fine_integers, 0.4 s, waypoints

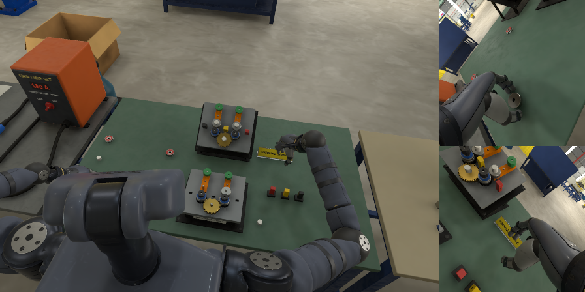R 620 -323 133, 0 0 -100, 94 34 0, 48, tips 15 15 124, 24 78 126, 6 78 125, -10 40 65, -21 39 59. L 419 417 15, 0 0 -100, -86 51 0, 48, tips 15 -15 124, 24 -79 125, 7 -78 125, -10 -40 66, -22 -39 59. Base. Camera -96 -145 938, 67 7 -74, 15 -99 4
61985,-32266,13316,18003,25728,52,4795,1530,1545,12429,2417,7840,12565,644,7840,12508,-981,3974,6547,-2144,3930,5943,41871,41737,1468,-15552,27244,-18,4824,1494,-1511,12446,2385,-7868,12507,663,-7802,12521,-986,-4003,6577,-2171,-3935,5926,0,0,0

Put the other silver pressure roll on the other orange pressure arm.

62007,-32263,13303,18004,25729,48,4837,1544,1465,12428,2335,7882,12484,641,7845,12504,-985,3986,6506,-2129,3924,5906,41869,41740,1449,-15547,27244,-33,3647,1488,-2125,12451,2385,-7234,12509,662,-7059,12522,-990,-3979,6621,-2152,-3936,5930,-4,0,4
